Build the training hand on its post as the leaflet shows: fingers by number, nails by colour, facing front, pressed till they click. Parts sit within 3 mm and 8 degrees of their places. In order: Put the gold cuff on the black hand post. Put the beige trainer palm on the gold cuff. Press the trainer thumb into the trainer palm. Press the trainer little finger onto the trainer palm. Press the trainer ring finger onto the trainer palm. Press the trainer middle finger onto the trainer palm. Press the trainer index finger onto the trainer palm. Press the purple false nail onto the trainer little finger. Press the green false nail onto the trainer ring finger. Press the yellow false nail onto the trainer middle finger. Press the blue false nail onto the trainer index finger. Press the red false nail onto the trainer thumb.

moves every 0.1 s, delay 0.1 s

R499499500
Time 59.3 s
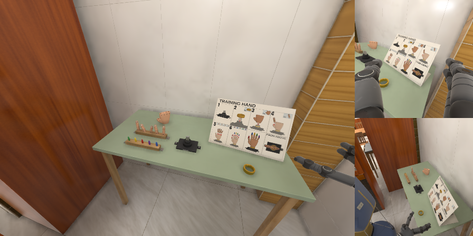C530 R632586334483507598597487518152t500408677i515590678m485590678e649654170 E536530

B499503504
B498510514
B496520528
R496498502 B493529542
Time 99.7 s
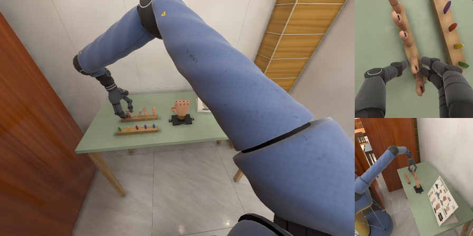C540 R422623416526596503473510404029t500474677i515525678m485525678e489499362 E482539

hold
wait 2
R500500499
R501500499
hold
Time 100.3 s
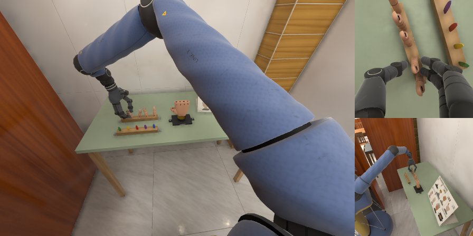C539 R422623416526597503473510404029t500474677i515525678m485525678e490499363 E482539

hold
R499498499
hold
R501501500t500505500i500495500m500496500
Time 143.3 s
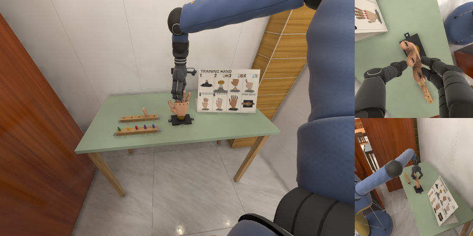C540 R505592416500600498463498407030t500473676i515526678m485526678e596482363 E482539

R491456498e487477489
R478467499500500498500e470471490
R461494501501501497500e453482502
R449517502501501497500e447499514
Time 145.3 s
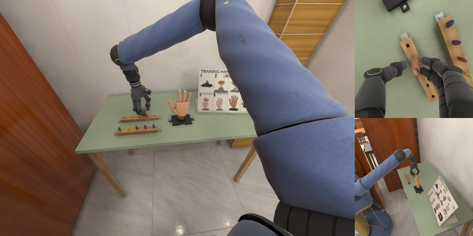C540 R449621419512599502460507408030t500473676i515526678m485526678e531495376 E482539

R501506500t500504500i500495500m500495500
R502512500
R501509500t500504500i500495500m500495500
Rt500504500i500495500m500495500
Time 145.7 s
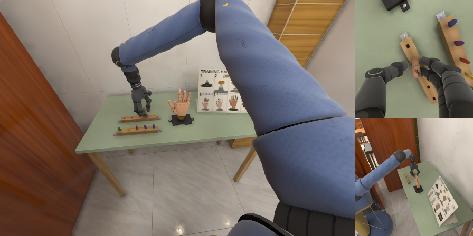C540 R449624419512599502460507408024t500476676i515522678m485522678e532497377 E482539

Rt500504500i500495500m500495500
Rt500504500i500495500m500495500
Rt500504500i500495500m500494500
Rt500504500i500495500m500494500
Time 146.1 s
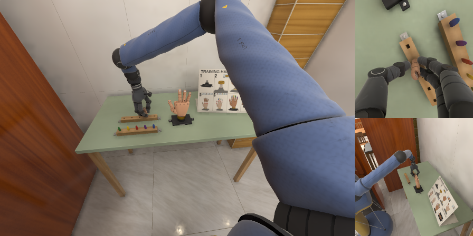C540 R449625420512599502460507408013t500481676i515517678m485517678e532497377 E482539

Rt500499500i500499500m500499500
Rt500510496i500492497m500491496
Rt500522489i500483492m500483491
Rt500530484i500477489m500477489
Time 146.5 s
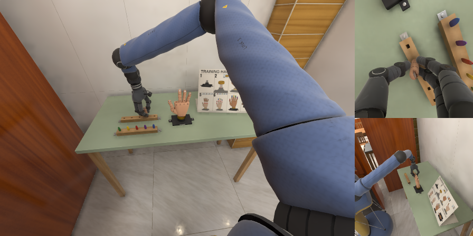C540 R449625420512599502460507408009t500482676i515514678m485514678e532497377 E482539

hold
Ri500477489
hold
Rt500526486
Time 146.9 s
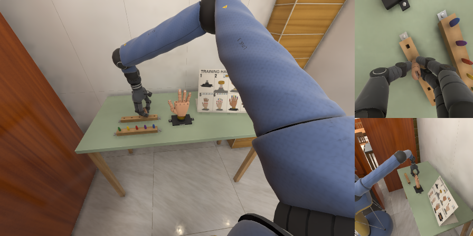C540 R449625419512599502460507408005t500485675i515514677m485512677e532497377 E482539

R500497499
R502487499
R506475498
R516466497500500500500
R525462497e526478492
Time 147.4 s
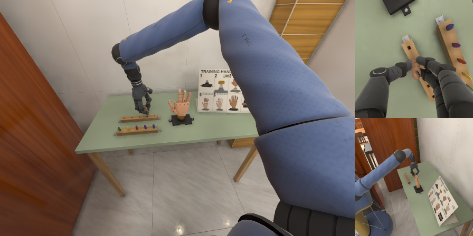C540 R452619419512599502460507408005t500486675i515514678m485512677e534495376 E482539

R532462496499500501500e532477491
R535463496498500501500
R537464496
R537465495498500500500
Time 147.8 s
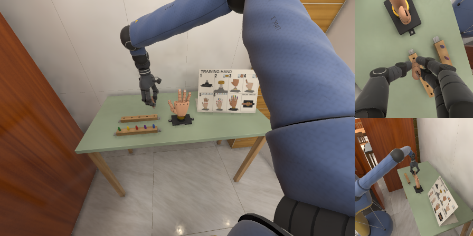C540 R466603418510599501460505408005t500486675i515514677m485512677e549484372 E482539

R537466495
R538466495498500500500e532483487
R539467495e531483485
R539470496
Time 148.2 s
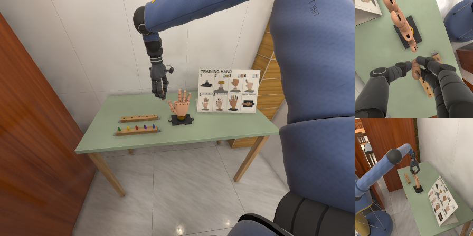C540 R482589416509600499460503408004t500486675i515514677m485512677e565476367 E482539

R537485497498500499500
R531501497
R519514499
R509517499i500476488
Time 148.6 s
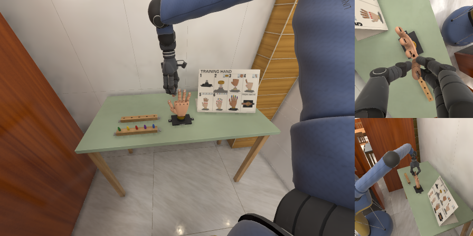C539 R497585415509600497461501408004t500486675i515514678m485512677e579473363 E482539

R502511499
hold
hold
hold
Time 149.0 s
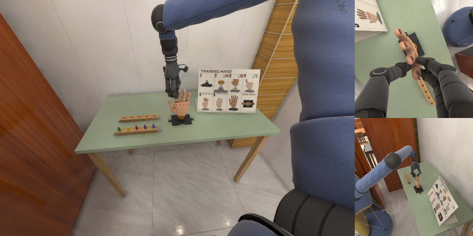C540 R498589415509600497460501408004t500486675i515513677m485512677e581476364 E482539

R500499499500501500500
R500499499501502499500
R500499498502502498500
R499499498502503497500
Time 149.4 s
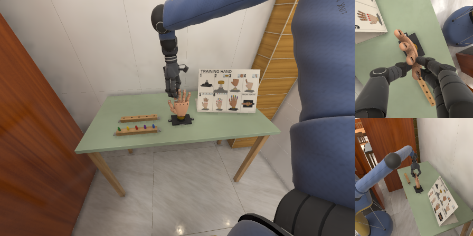C540 R498589415510599498459502409004t500486675i515513677m485512677e581476364 E482539

R499499498502503496500e488496500
R499500498
R499500498
R500501499
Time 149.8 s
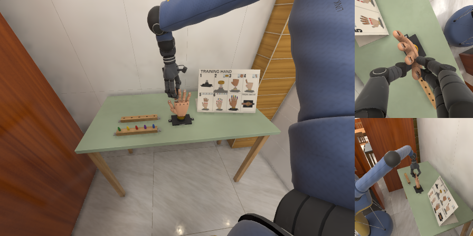C539 R499590415514599499456506410004t500486675i515513677m485512677e577474364 E482539

R500501499
R499502499
R499503498
R499504498
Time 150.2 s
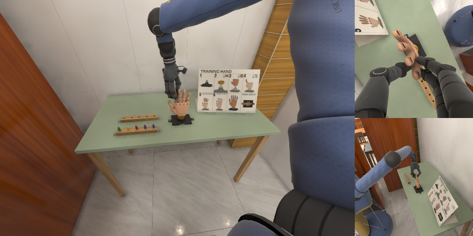C540 R498591415514599499456506410004t500486675i515513677m485512677e577475364 E482539

R499505499
R499505499
R500504498
R500503498
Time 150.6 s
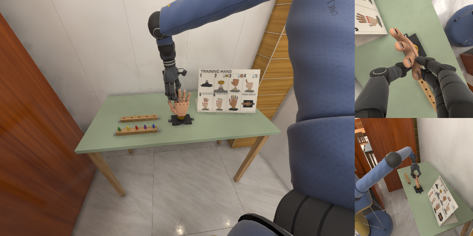C540 R498594415514599499456506410004t500486675i515513677m485512677e577476365 E482539

R499504499
R499507499
R500509499
R500511499
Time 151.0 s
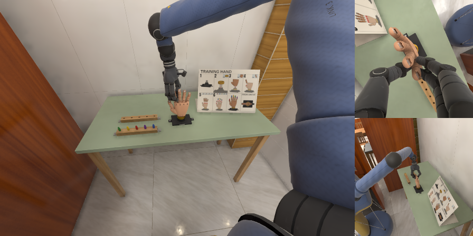C539 R498595415514599500456506410004t500486674i515513677m485511677e577477366 E482539

R500499499t500526486i500478490m500479490
hold
hold
hold
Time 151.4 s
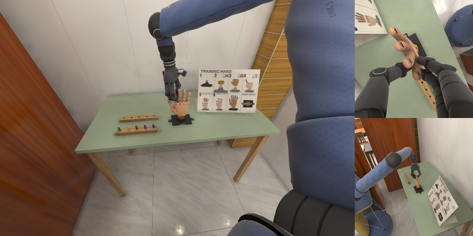C539 R498594415514599499456506410004t500486674i515514677m485511677e577477366 E482539

hold
hold
R500498498
R500497498
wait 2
Rt500514494i500488495m500489495
Rt500501500i500499500m500499500
Rt500499500i500501500m500501500
Rt500498500i500502500m500502500
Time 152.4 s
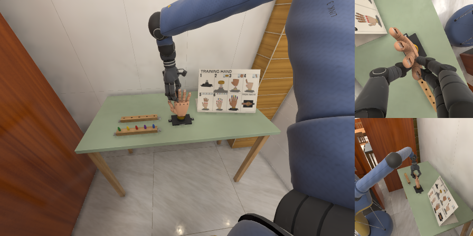C540 R498594415514599499456506410007t500484675i515515678m485512678e578477366 E482539

Rt500497499i500503499m500504499
Rt500494500i500507500m500509500
R500498498t500493501i500507500m500511501
Rt500496502m500510501
Rt500498501i500502500m500503500
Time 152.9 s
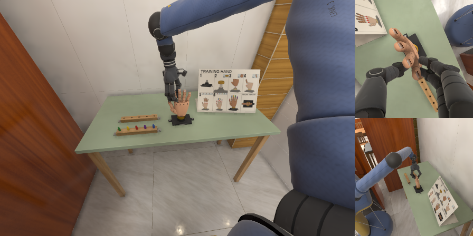C540 R498594415514599499456506410020t500478675i515521678m485520677e578477366 E482539

hold
R499498499m500498500
hold
R499490499
R499478498e494482488
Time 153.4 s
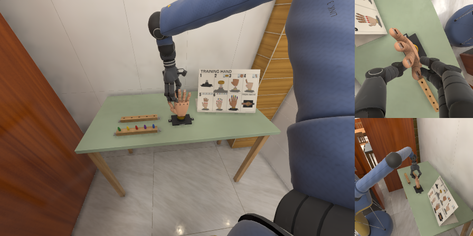C540 R498594415514599499456506410024t500476676i515523678m485523678e578477366 E482539

R498464498501502501500e493471480
R497454498501506502500e499475481
R493456495500512505500e510488488
R486467491500521509500e521501496
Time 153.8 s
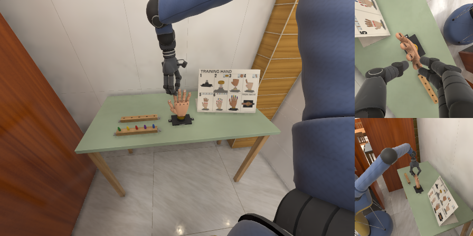C539 R498580415512599500453506412024t500476676i515523678m485523678e577467358 E482539

R478485486501526512500
R473506482501528512500
R471520481499528512500
R471526481497528513500e527538518
